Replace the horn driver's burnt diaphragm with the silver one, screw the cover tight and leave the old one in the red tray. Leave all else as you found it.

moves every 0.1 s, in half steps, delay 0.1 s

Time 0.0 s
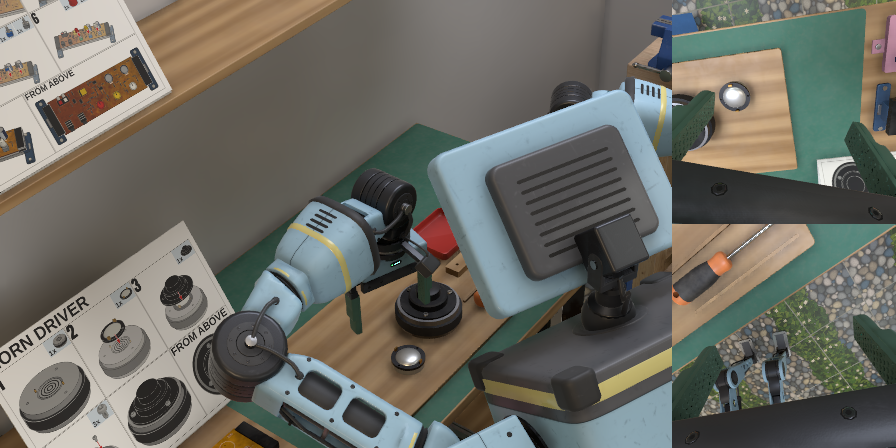C537 R578798642500600500587500549110e651756619 L500785569500600501413500451110e454747510

hold
B501498502
B505494509
B511487517
B517481526
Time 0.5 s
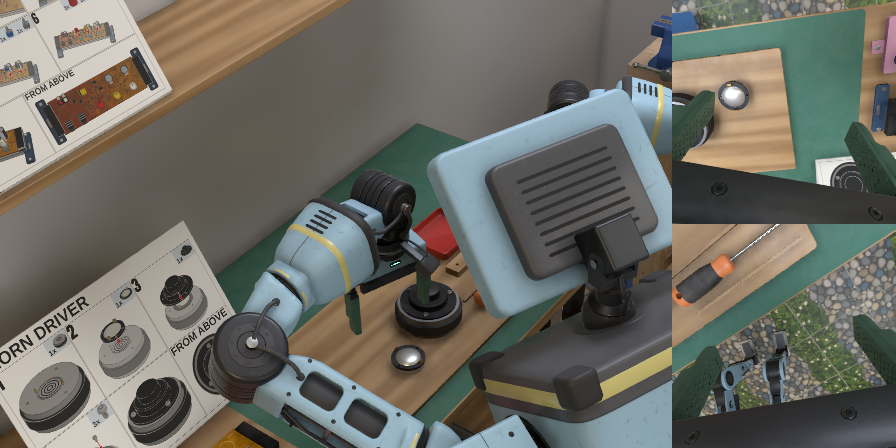C537 R575798644500600500586500551110e649756624 L499784569500600501414500449110e454747509

B522475533
B526471539
B528469543
B530467545
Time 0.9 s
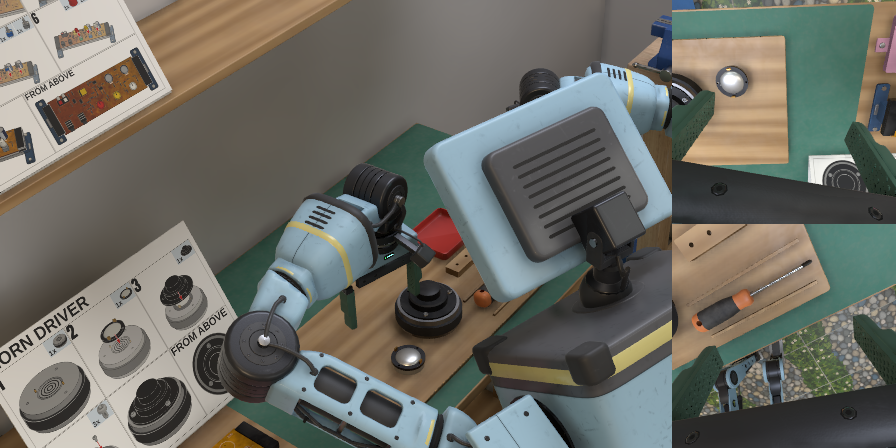C537 R564798657500600500580500561110e639756645 L496785575500600501420500440110e458747509

B530466546
B530467546
B528469543
B525472538
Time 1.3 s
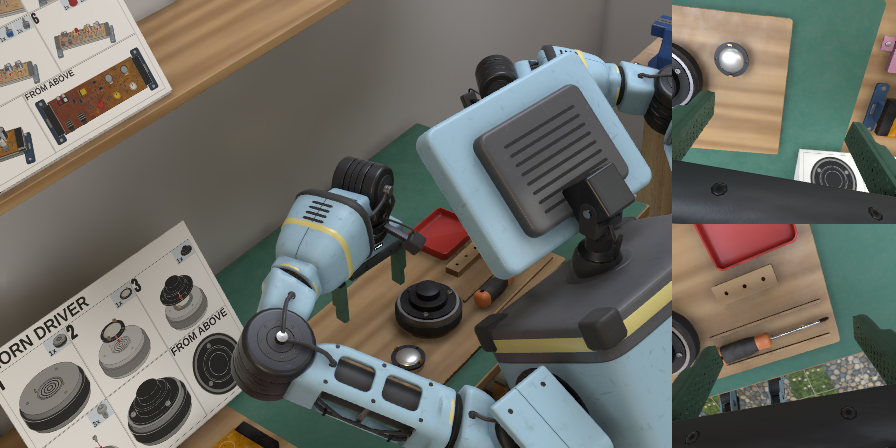C537 R547798671500600500571501571110e623756668 L492785580500600501429500430110e463747510

B521476533
B517481526
B511487518
B506493509
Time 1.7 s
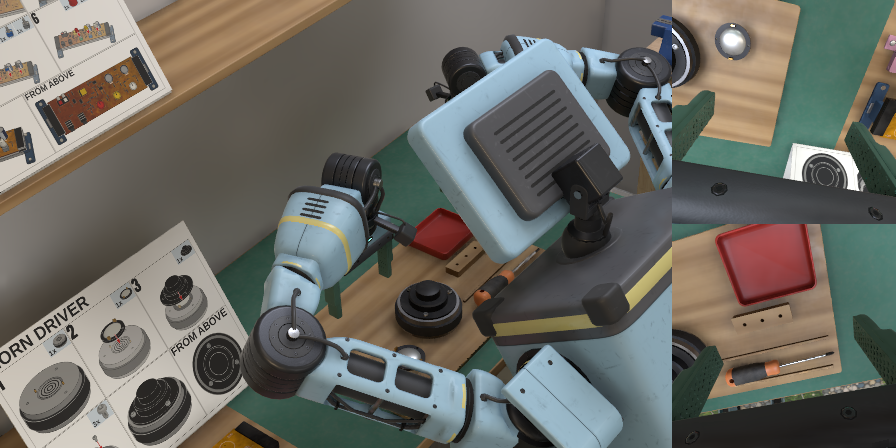C537 R536799678500600499565501576110e613756681 L488785583500600500435500424110e465747510

hold
hold
hold
hold
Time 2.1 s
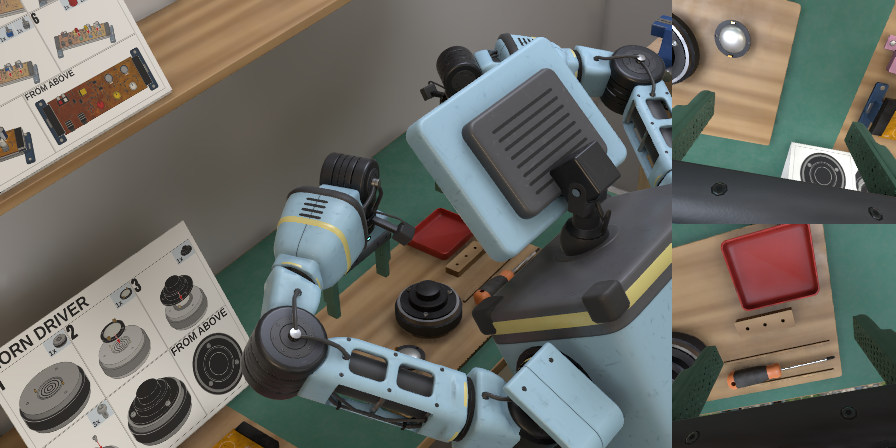C537 R536798678500600500564500577110e612756682 L488785582500600501435500424110e465747511

R502502498500496500492 L502498504502500498491
R507508484500478500500 L511490513509500493500
R514516467500454500479 L522480524517500485481
R526526448500426500500 L537468541528498476500
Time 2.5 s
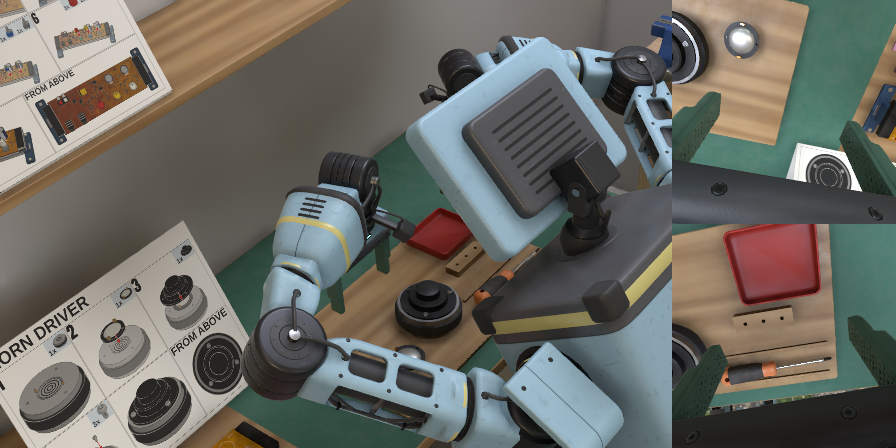C537 R537800675500600500551500586088e613757683 L491782585505600507435509424087e465747510

R533534434500406500481e525520508 L548458554536498469478
R538538427500396500500e522516506 L554454558541498465500
R538538425500394500481e518518505 L550454556541498465487
R536540424498394498500e510518505 L541460545534500470500
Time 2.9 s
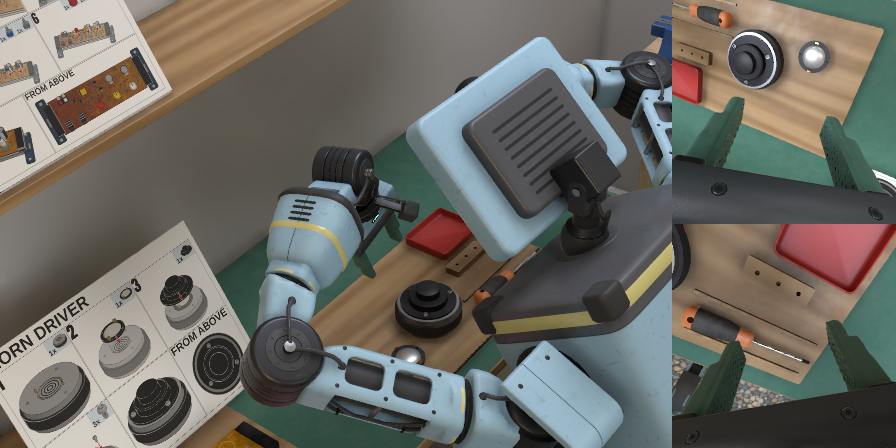C537 R545808660499600500479500598055e618761684 L501773597528590534443544431056e464751509

R535538430498398498489e508518505 L530470532524500478500
R528530442500416500500 L517484519513500489500
R521520457500440500500
R512512477498468500500
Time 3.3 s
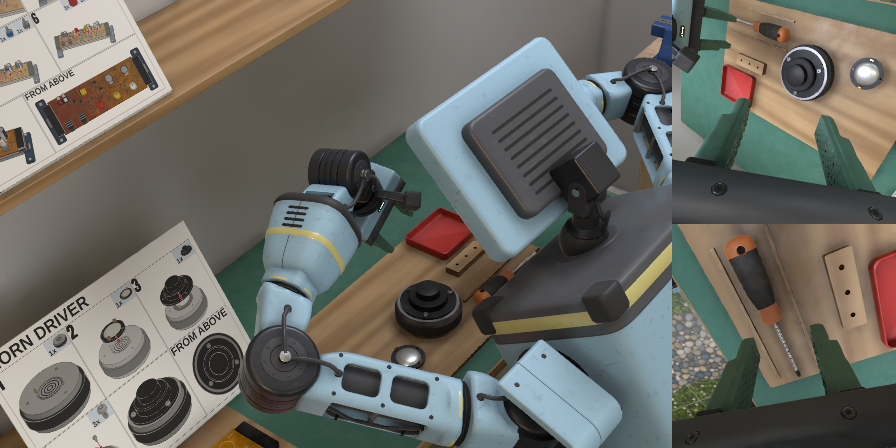C537 R551814647500600500426499567044e619764685 L505769602536582544447557437056e463753510

R505504492498488500500
R500500500
hold
R500504500
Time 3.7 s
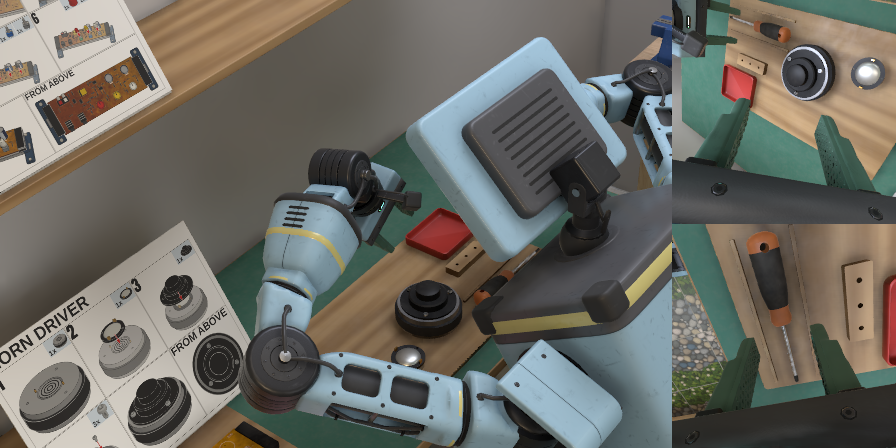C537 R552815646500600500423500563044e619765685 L505769602536582544447557437056e463753510

R502522498
R504546498500500498496
R506564498
R506572498e502528502
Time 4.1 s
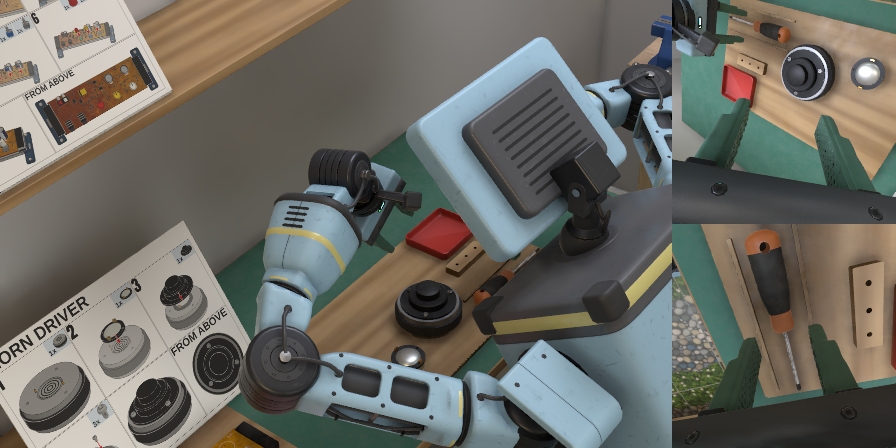C537 R553823646501600500423501563040e619769686 L505769602536582544447557437056e463753510

R506566498e502526502
R502552498e500518502
R500538500e500518502
R500526500e502514502
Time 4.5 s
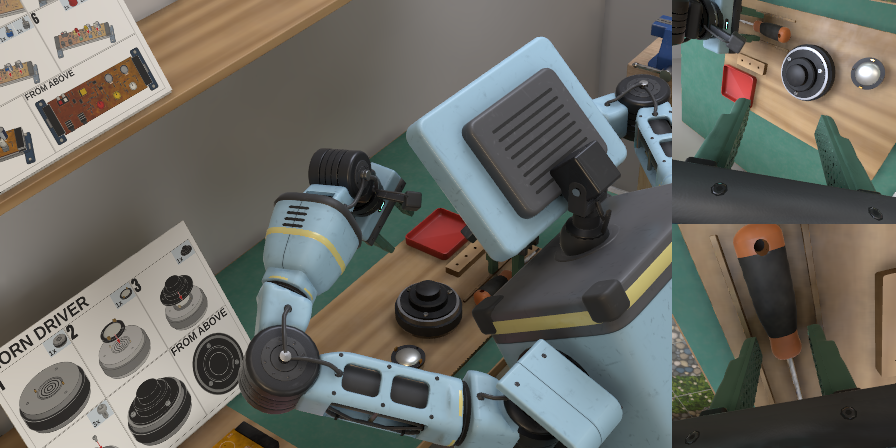C537 R553835646501600500423501563040e619774686 L505769602536582544447557437056e463753509

R500514500
hold
hold
R500500500500500500460
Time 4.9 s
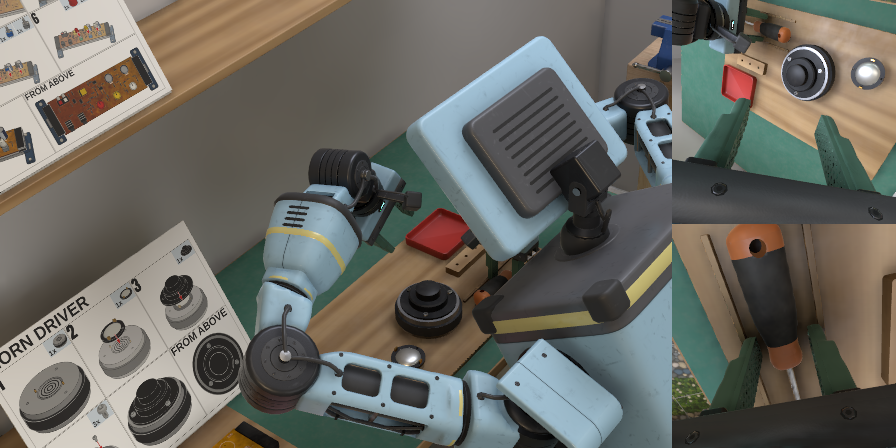C537 R553837646500600500423501563040e619775686 L505769602536582544447557437056e463753509

hold
hold
hold
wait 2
R500474500 L513500515
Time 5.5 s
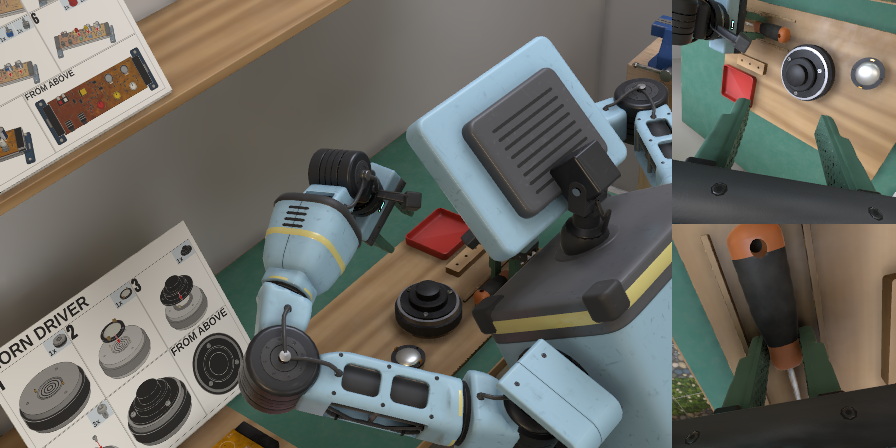C537 R553837646500600500423501563027e619775686 L505769602536582544447557437056e463753509

R498448500 L524500530
R494428498496500504500 L531502538
R490422493491500507500 L531502538e511482537
R483430489485502513500e518476497 L533502539
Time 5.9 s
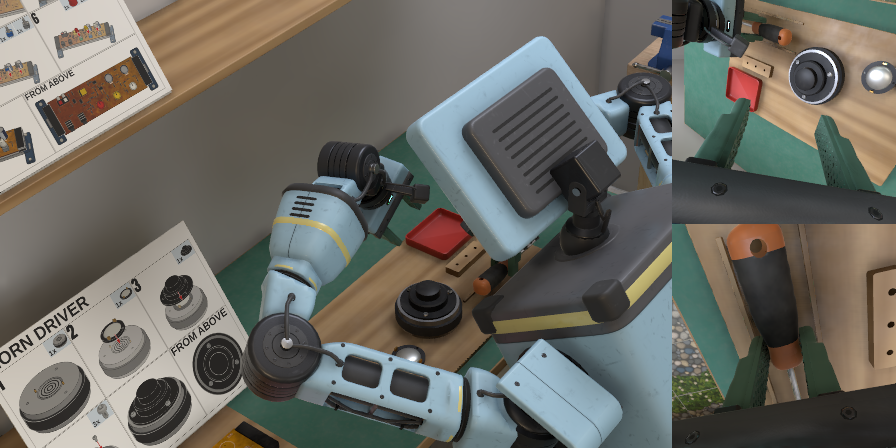C537 R553826645499600497423500563027e620770686 L510769608536582543447557437056e464751517

R475442484479500518500e520484497 L533500539
R469454484474500522500 L533502541
R467460482472500522500 L533502539
R467464480470500522500 L530502534
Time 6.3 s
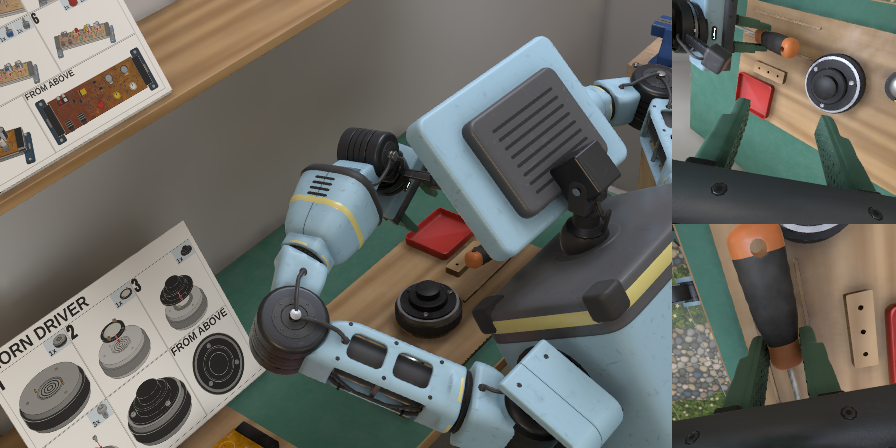C537 R547814642485597482423500564027e625769686 L517770616536582543447557437056e467748526

R467460482470500524500 L524500530
R467460482472500526500 L513500517
R467458482472500526500
R467458480472500524500
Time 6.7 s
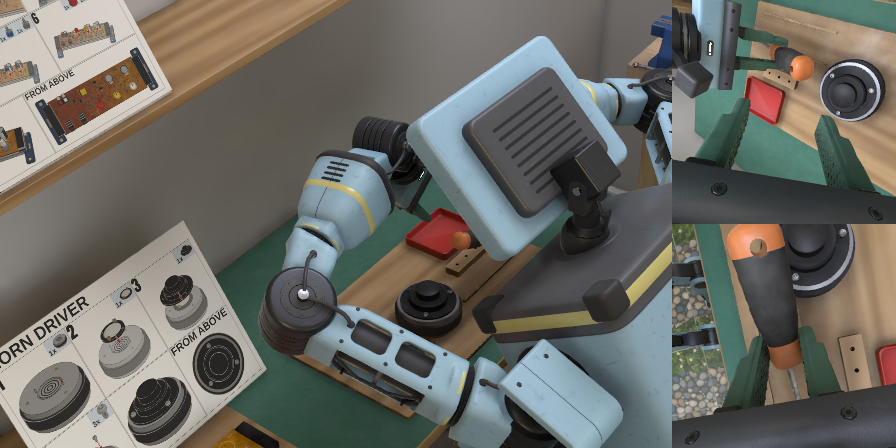C537 R540805638469587462423500564027e628772686 L522770621536582544447557437056e469747531

R467458480472500524500
R469458482472502524500
R471460484472502522500e510512501
R477468488479500516500e502508500
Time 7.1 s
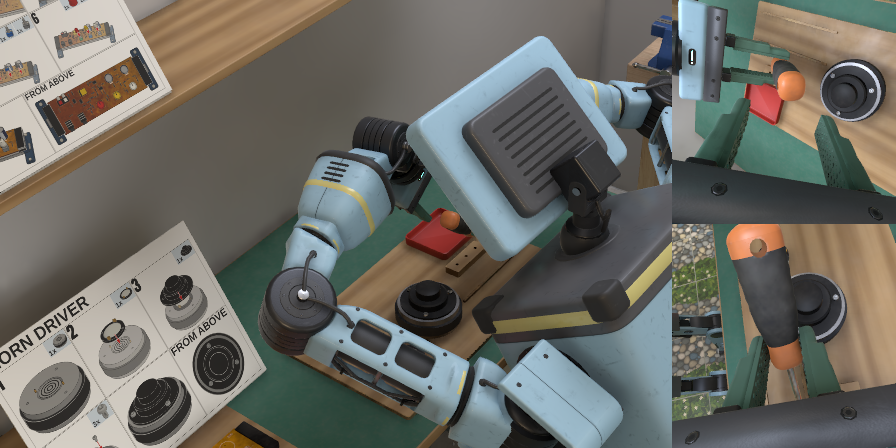C537 R533796634455571446423500564027e630775686 L521770621536582544447557437056e469747531

R484478493485500513500e504508500
R492486495
R498496498
hold
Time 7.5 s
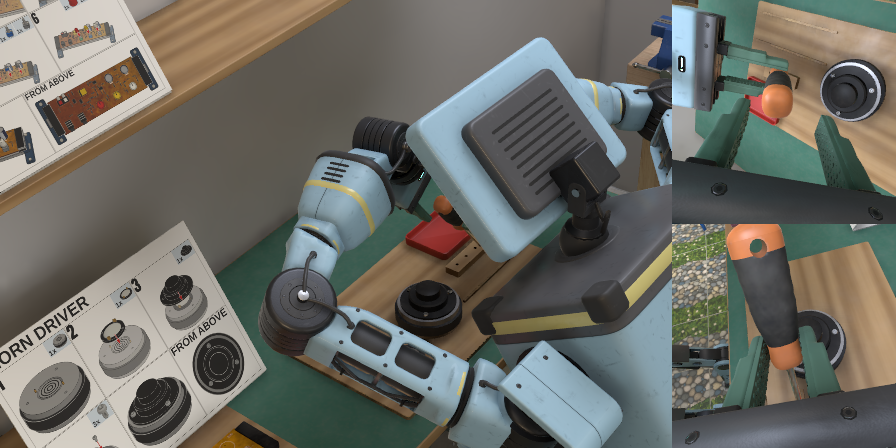C537 R531792632450562440423500564027e630776686 L521770621536582544447557437056e469747531

hold
L511514515
L522530528
L528546534
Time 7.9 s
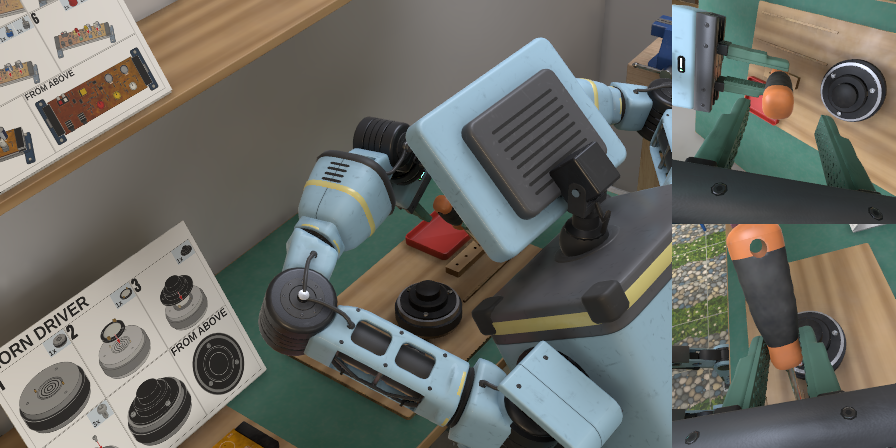C537 R530792632450562440423500564027e630776686 L523772623537582544447557437056e470748534

L526550532e506512529
L522550528e506512527
L520548524e504514522
L519540519
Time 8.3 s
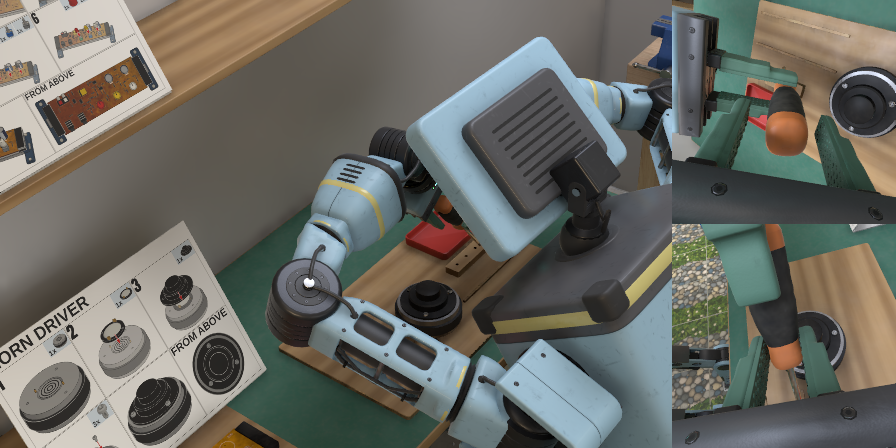C537 R530792632450562440423500564027e630776686 L528782630536582544447557437056e471751540

L513528515
L507514509
hold
hold
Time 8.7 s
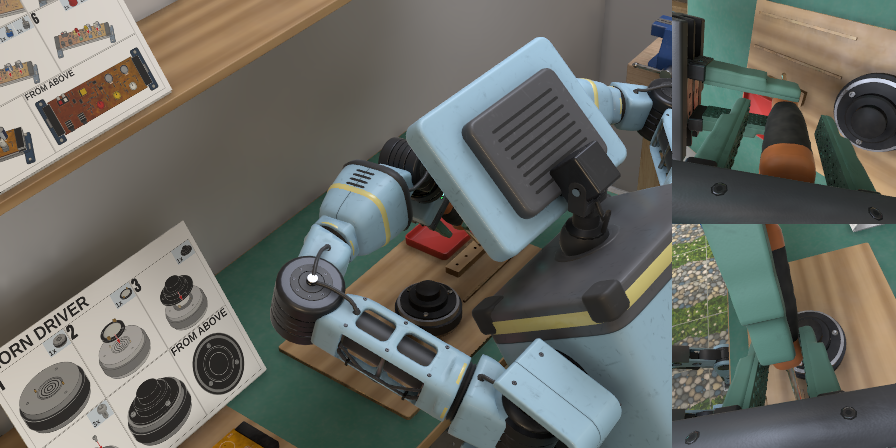C537 R530792632450562440423500564027e630776686 L531787632537582544447557437056e472753542

L498500500500500500460
L500500500500500500460
L500500500500500500460
L500500498500500500467
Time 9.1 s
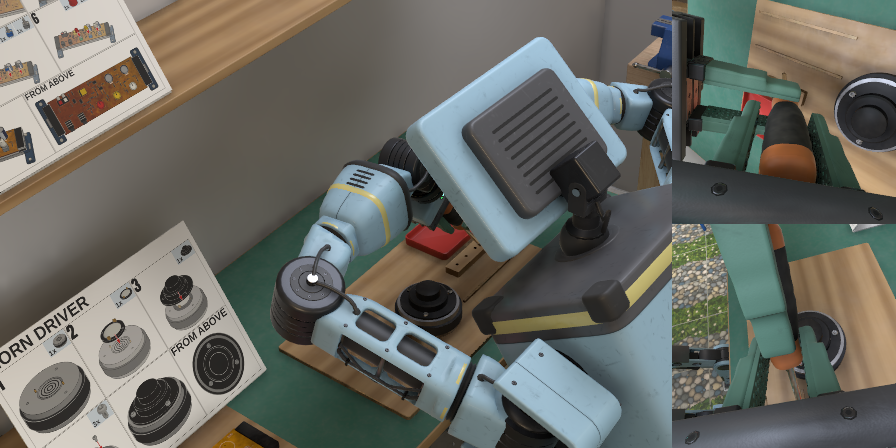C537 R531792632450562440423500564027e630776686 L530787632536582544447557437029e472753542

hold
hold
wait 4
R500502500498500500524
hold
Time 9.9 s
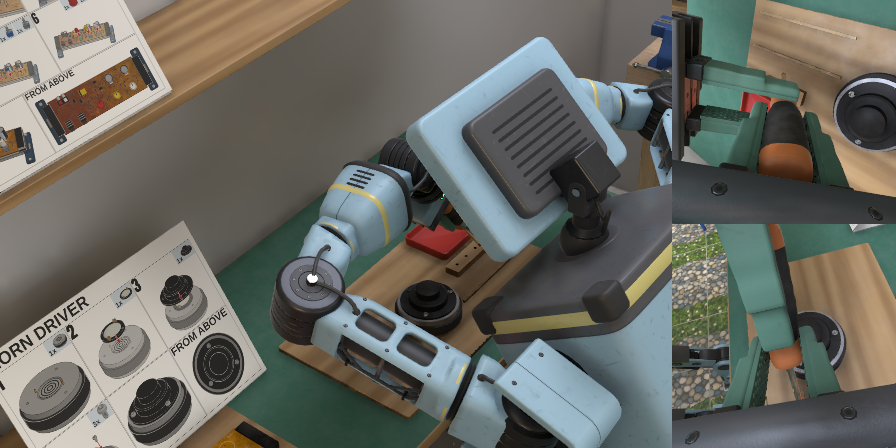C537 R531792632450562440423500564028e630776686 L530787632536582544447557437029e472753542

R500500500500500500500
hold
R504492504
R513478515
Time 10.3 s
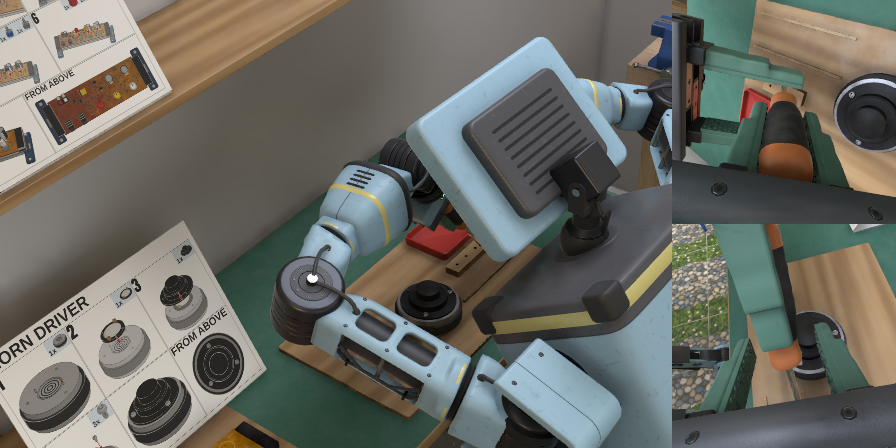C537 R531792632450562439423500564051e631776686 L530787632537582544447557437029e472753542

R522464528
R529456536
R530456534 L500498500498502502500
R524466526 L498498500495506508500
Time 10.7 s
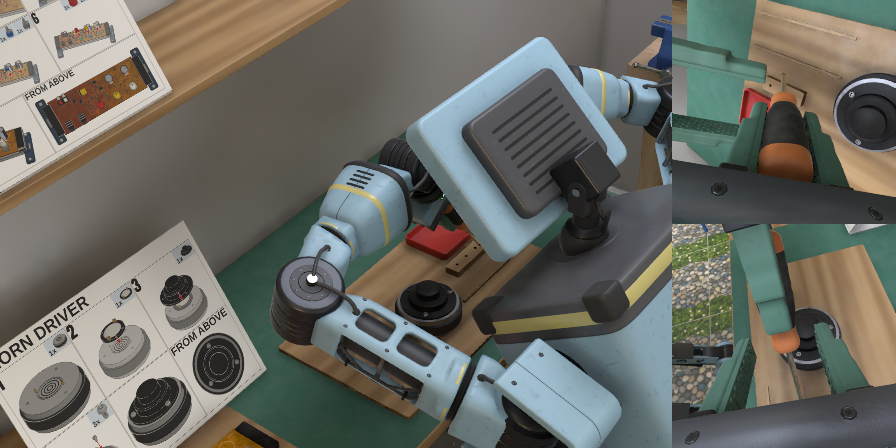C537 R535784638450562440423500564051e636774685 L530787632536582543447557437029e472752542

R513480515 L496498498491512513500
R505492508 L494498498487516519500
L494498498484520521500
R500500500 L494496498482520521500
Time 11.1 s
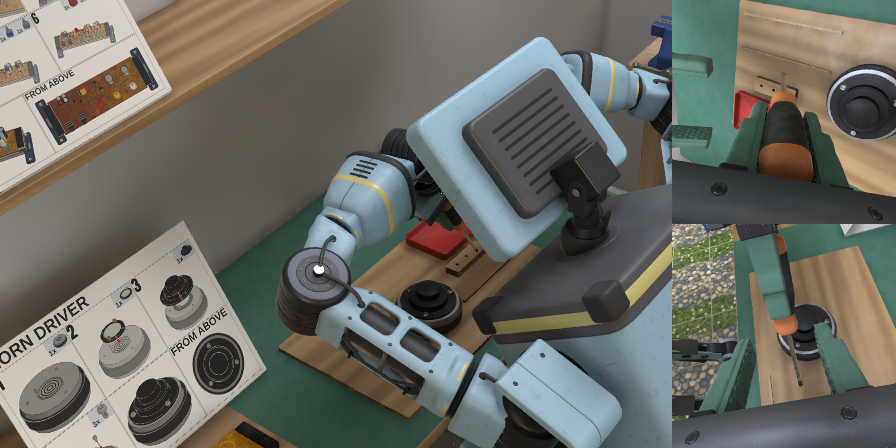C537 R538780641450562439423500564051e637773685 L529787632531589533436545438029e476749548

R494512500500500500492 L494496496482520521500
R486532499498500502500 L492496495484520523500
R476556498496500504486 L492496497484520523500
R466574499496500504500e486526503 L492496497482518523500
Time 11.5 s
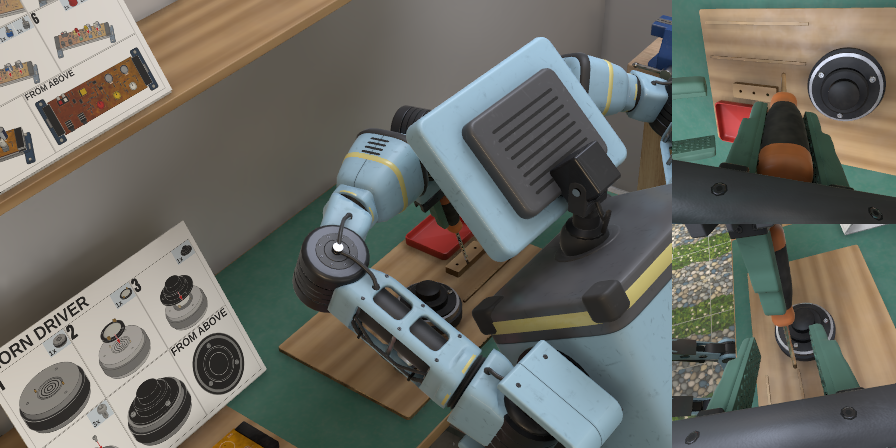C537 R536785641449561439423500564036e636776685 L528786631520596518421526445029e483745554

R460586501496500504488e482526503 L492494497482518523500
R460590501496500504500 L492494497484520523500
R460590499496500504490 L492496497487516519500
R462588499496500504500 L494498500489512513500
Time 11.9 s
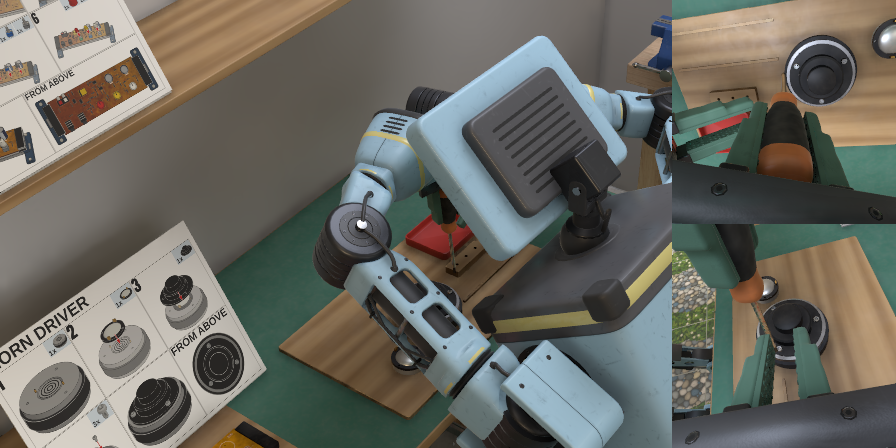C537 R528803641448557437423501564011e631784686 L527785630505600504411506455029e490742560

R468574502498500504495 L496496500495528508500
R476554500498500502500 L498498500500558504500e504506506
R486532499e488508501 L500500500500582500500
R494514500 L502500500500590500500
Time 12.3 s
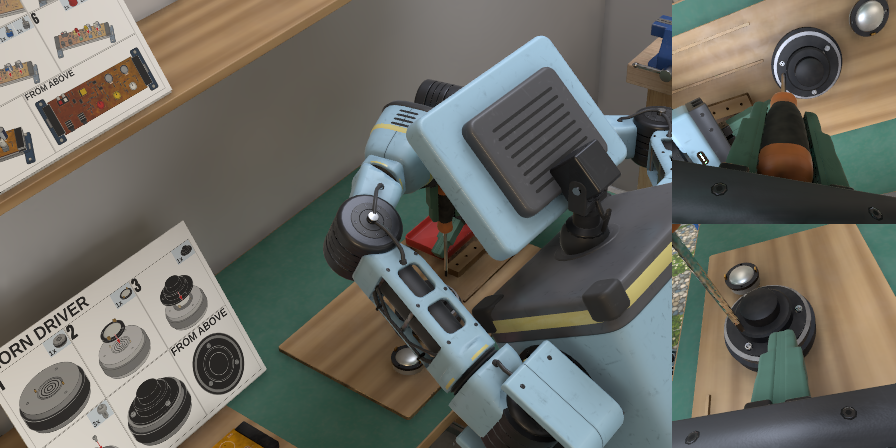C537 R521817641447554435423501563000e627790686 L526785630500600500401500484029e492743562

L502500500500570500500
L500500500500536500500
hold
hold
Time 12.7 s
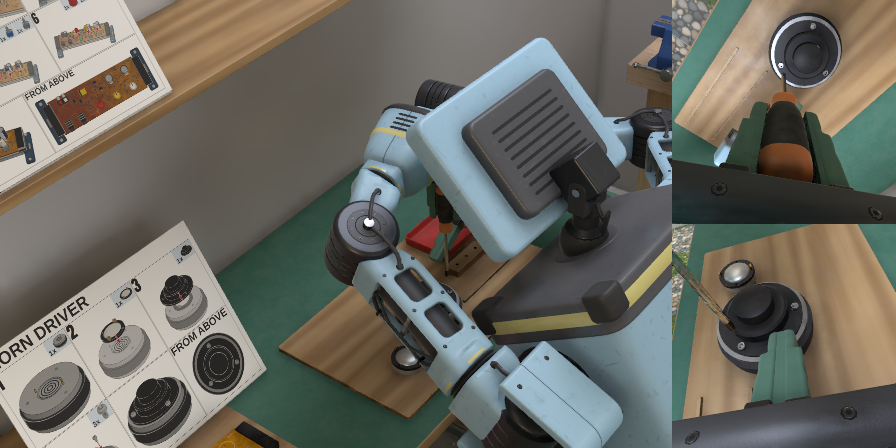C537 R521818641447555435423501563000e627789686 L526785630500600500403500525029e491745563

hold
R493506485 L502512498
R484512471 L506524496
R482520469 L506530496498500500500e498504502
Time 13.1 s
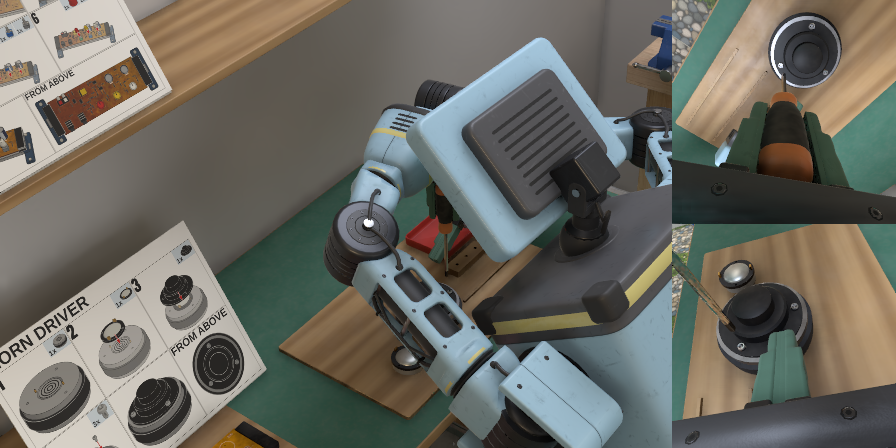C537 R520819639447555435423500564000e625790686 L526787630500600500403500524029e490746563

R488522477500500502500 L504526498e500504504
R495522488 L504514498
R498524496
R500520500
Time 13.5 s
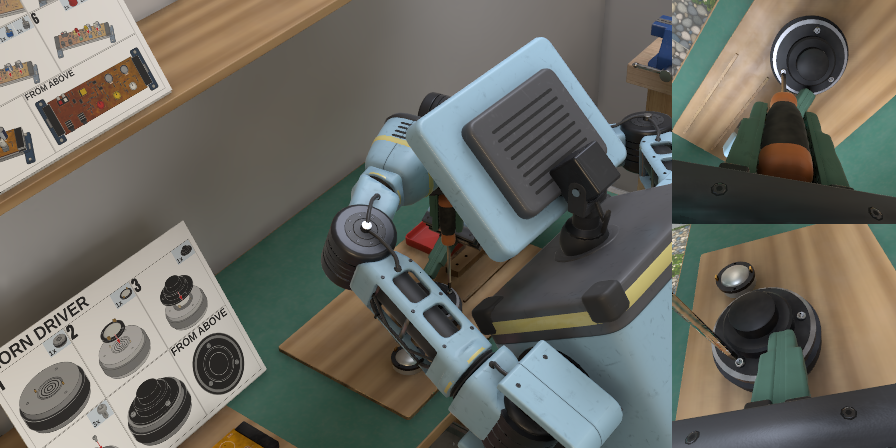C537 R518823635447554435423500564000e623792685 L527791630500600499403500524029e490747563

R500514500
R500508500
hold
hold
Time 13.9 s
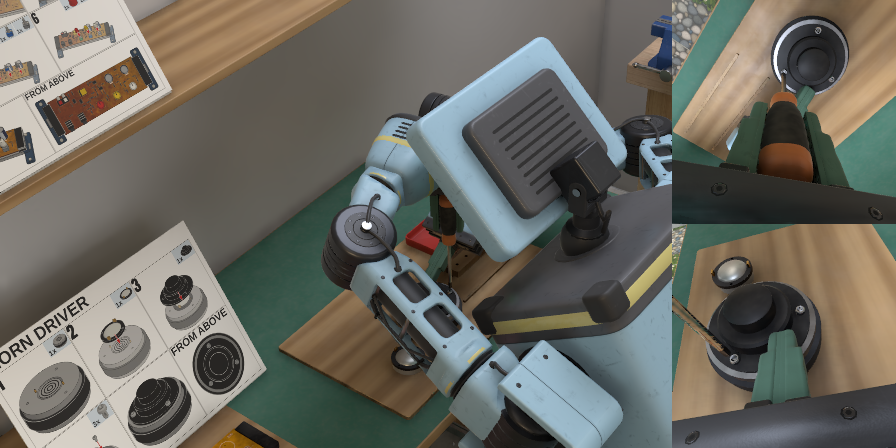C537 R517825635446554435423499564000e623793685 L527791630500600499403500524029e490747563

R500512500 L500508502
R500514500 L500514502500500502500
L500516502
L500512502
hold
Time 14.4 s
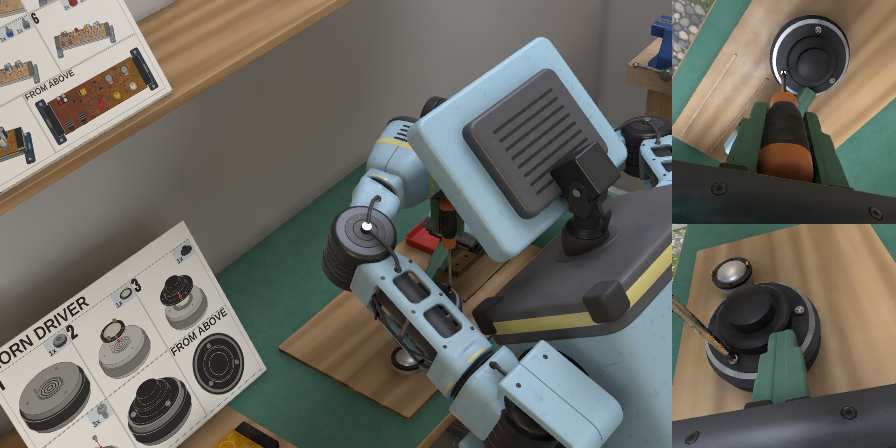C537 R517825635446553435423499564000e623793685 L527793630499600499403499524029e490748564

L498508502500492500500
L498508502500452500500
L500508502500406500500
L500508500500384500500e506478494
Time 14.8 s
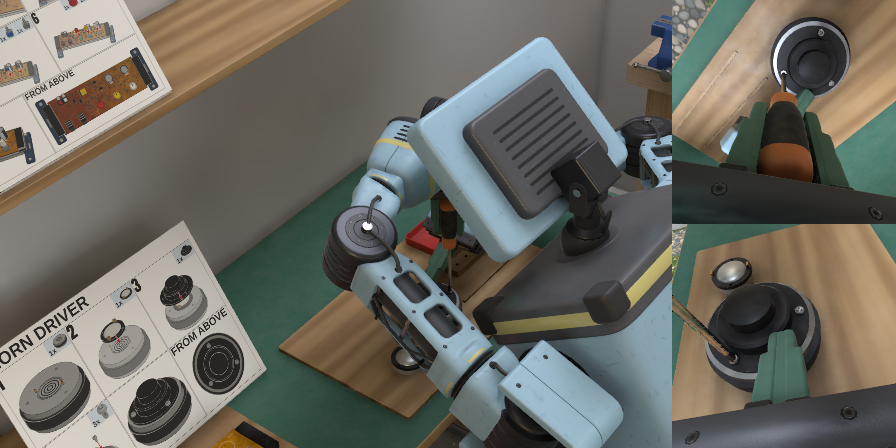C537 R517825635446553435423499564000e623793685 L527793630499600499400499501029e490747563

L500508500500380500500e507474490
L500508500500380500500e507476490
L500508502500380500500e509478493
L500506502500378500500e511474491
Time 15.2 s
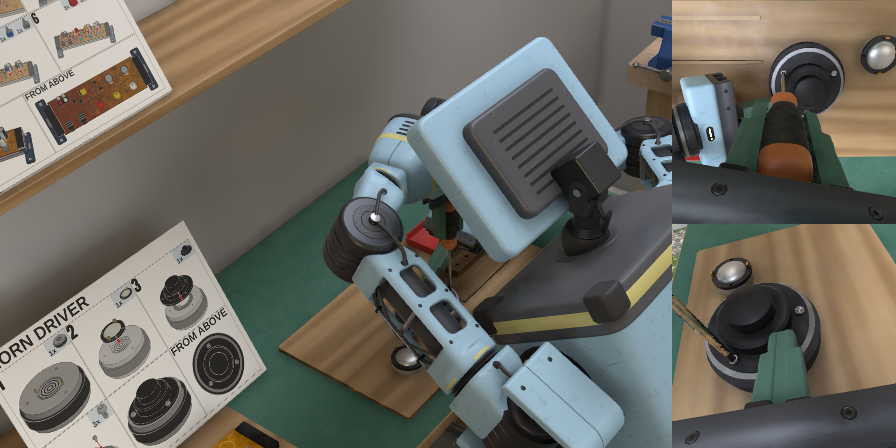C537 R517825635446553435423499564000e623793685 L527793630500600499435499424029e492741561

L500506502500380500500
L500506502500380500500e515472491
L500506502502378500500
L500506502502380500500
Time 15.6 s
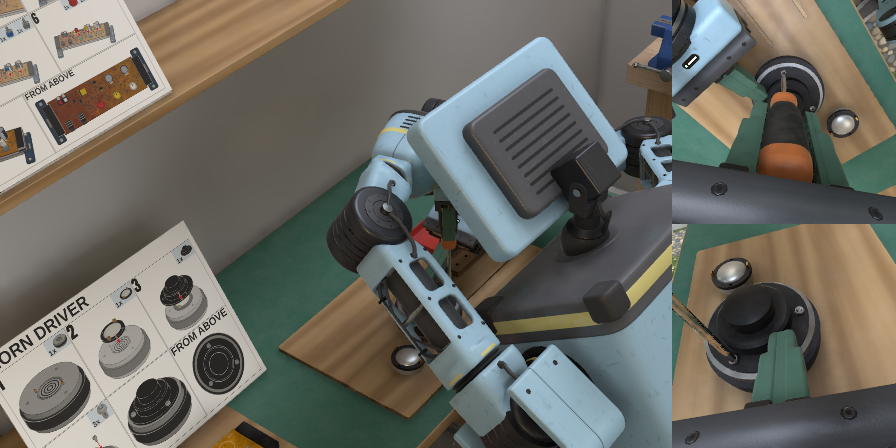C537 R517825635446553435423499564000e623793685 L527793630501600499518499402029e496735560

L500506502502382500500e523466490
L500504502500380500500
L500504502500382500500
L500504502500388502500e531470494
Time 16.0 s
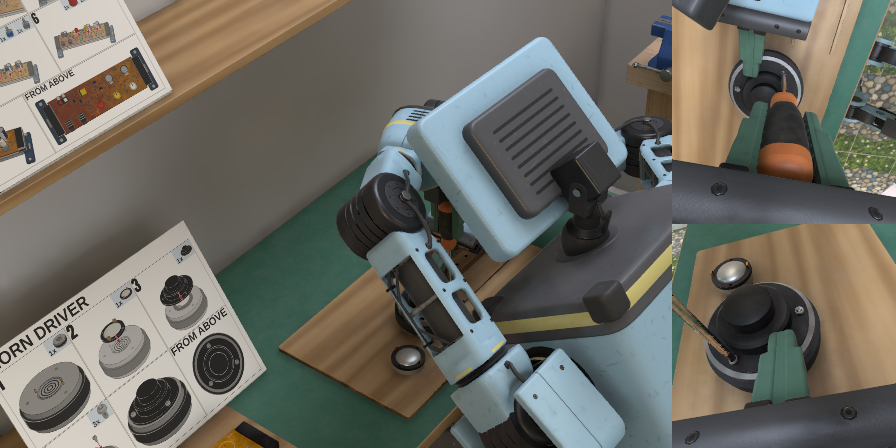C537 R517825635446553435423499564000e623793685 L527793630501600500588500452029e501728558

L500504502502396502500
L498504502502398500500e516484497
L498504502500400500500e506496498
L498504502500400500500e504498500
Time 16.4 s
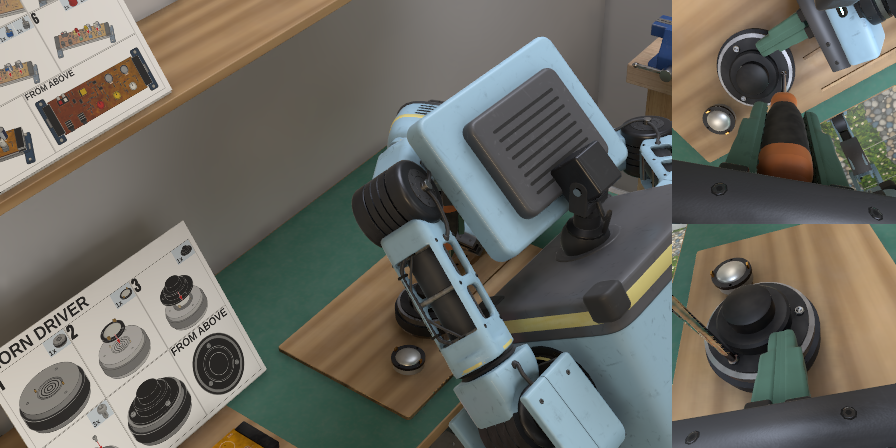C537 R517825635445553435423499564000e623793685 L527793630500600501596500527029e505725557

L500504502500400502500e502500502
L500504502500400502500e496504502
L498504502500398502500e502500502
L498504502500396500500e502500500
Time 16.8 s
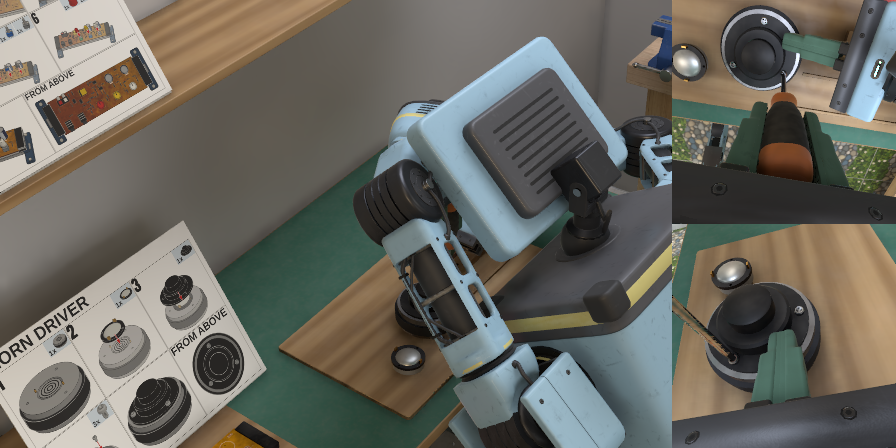C537 R517825635446553435423499564000e623793685 L527793630499600500554500584029e505725558

L498504502500396502500e498504500
L498504502500396502500e496506502
L498504502502408502500e496502500
L498504500502446500500
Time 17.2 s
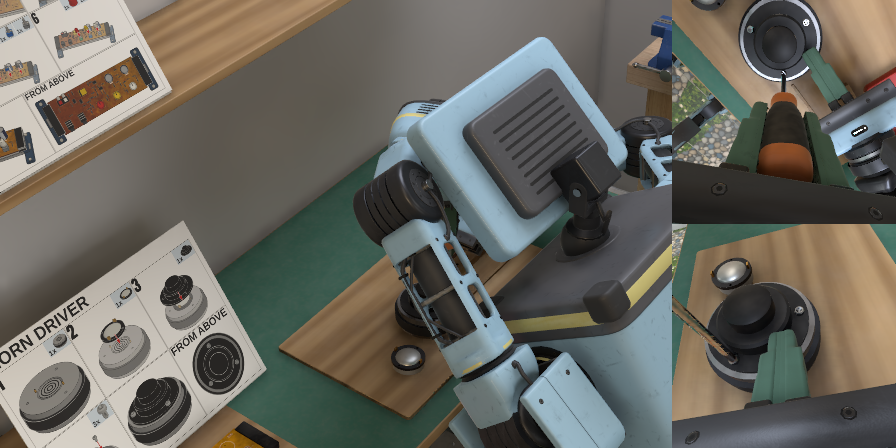C537 R517825635446553435423499564000e623793685 L527793630499600499481501598029e505725558

hold
L498504502500498500500
hold
hold
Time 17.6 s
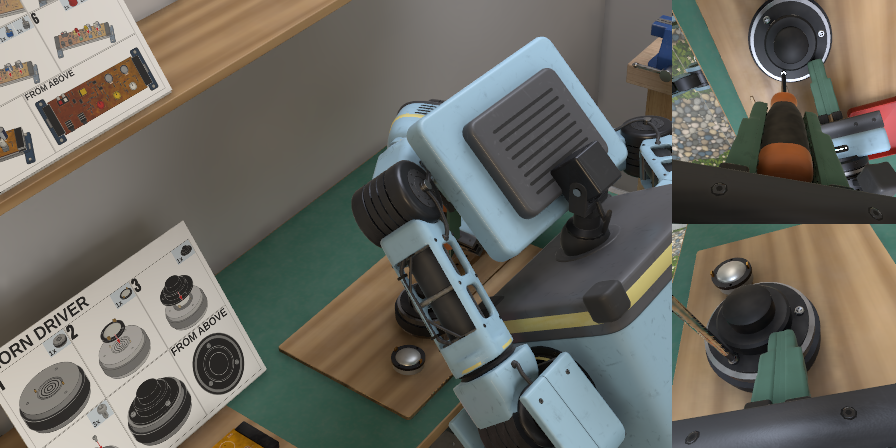C537 R517825635446553435423499564000e623793685 L527793630499600500466500594029e504725558

L500498502
L500492502500510500500e488512501
L502490500500550500500e453548511
L500496500498594500500e430584519
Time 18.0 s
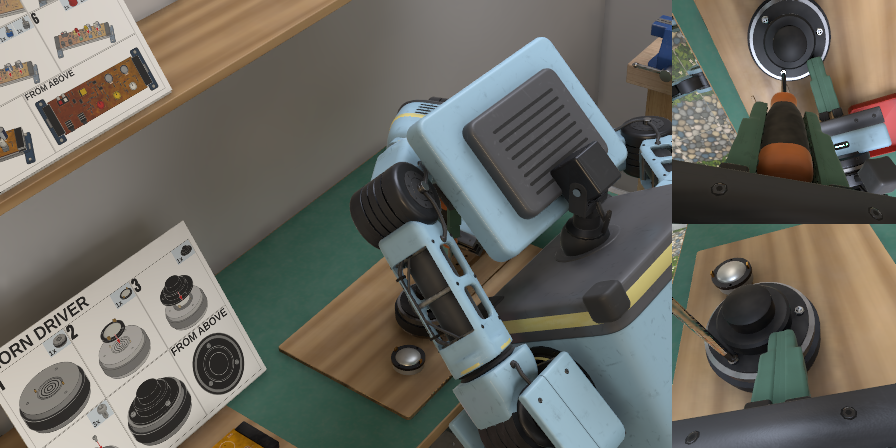C537 R517825635446553435423499564000e623794685 L528792630499600499481500598029e500729558

L496500502500616500500
L496502504500620498500
L500500502500620498500
L502500502500622500500
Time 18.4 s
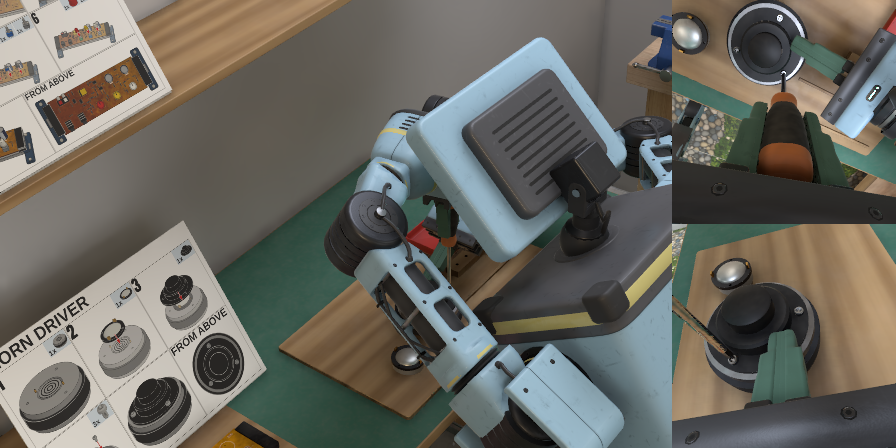C537 R517825635446553435423499564000e623794685 L527792630499600500563500577029e492741561

L500500500500622500500
L500502500500620500500
L500502502500614498500e494514504
L500500502498608498500
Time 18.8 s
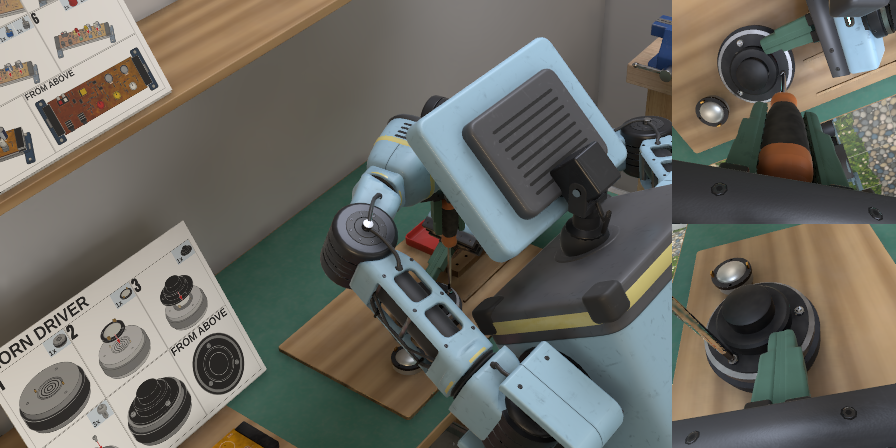C537 R517825635446553435423499564000e623793685 L527792630500600501600500501029e490746562

L500500502500610500500
L500502500500616500500
L500500500500620500500
L500500502498622498500
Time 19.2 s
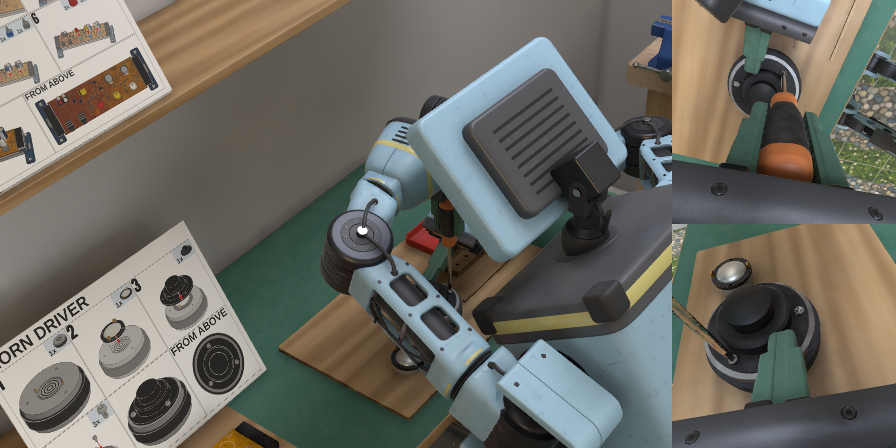C537 R517825635446553435423499564000e623793685 L527792630500600501566500425029e489751564

L500500502498620498500
L500500500500620500500e500514506
L498500500500622500500
L498500500500622500500
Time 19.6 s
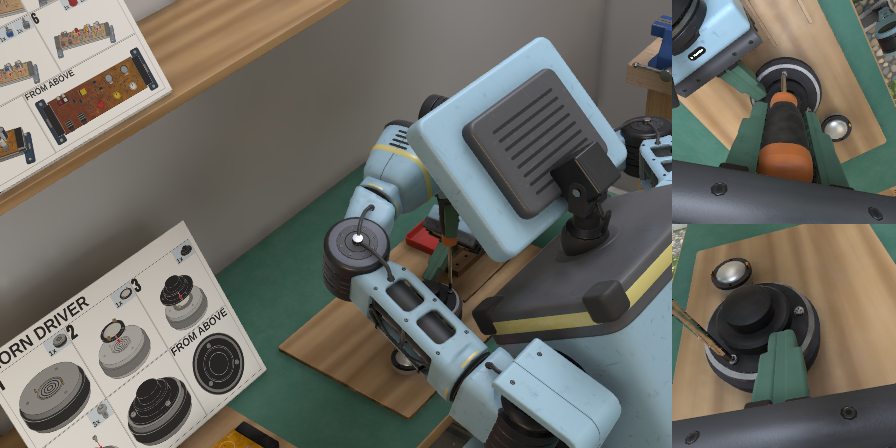C537 R517825635446553435423499564000e623794685 L527792630501600500483500401029e488755565

L500502502498620498500
L500502500498620498500
L498500502500620500500
L498500500500620500500
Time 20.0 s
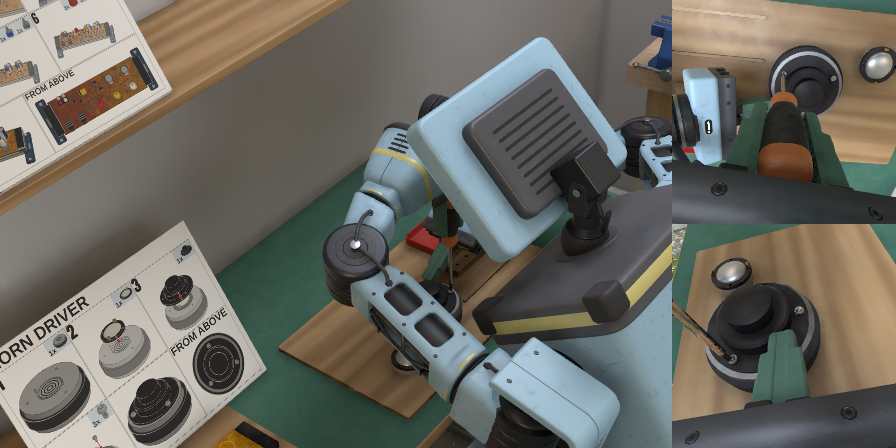C537 R517825635446553435423499564000e623794685 L527792630500600499413500451029e488759567

L500506502500588500500
L500516502
L500514500500472500500
L500510500500416500500
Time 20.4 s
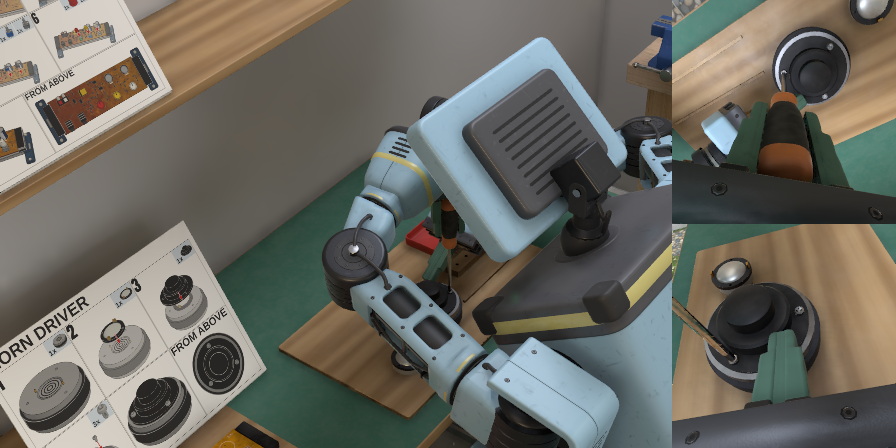C537 R517825635446553435423499564000e623793685 L527793630499600499402499478029e488760567

L500508502500388500500
L500508502500378498500
L500508502500376498500
L500508502500376498500
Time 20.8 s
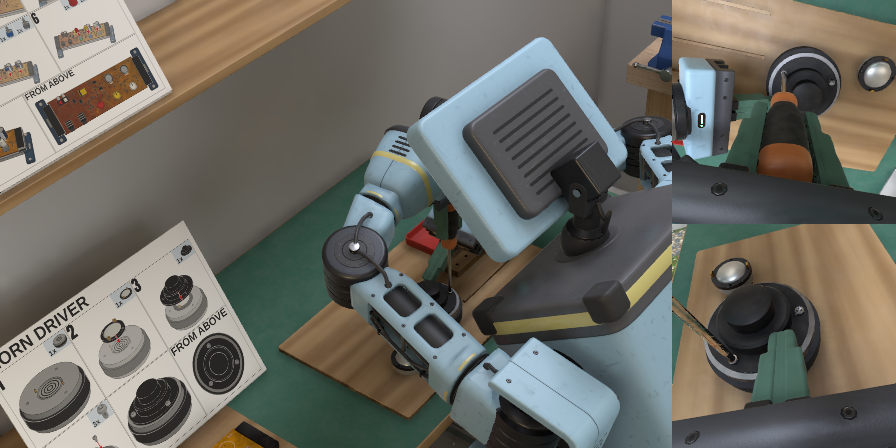C537 R517825635446553435423499564000e623793685 L527793630500600499452499412029e488758567

L502508502500376498500
L502508502500376498500
L502508502502378500500
L500508502502376500500
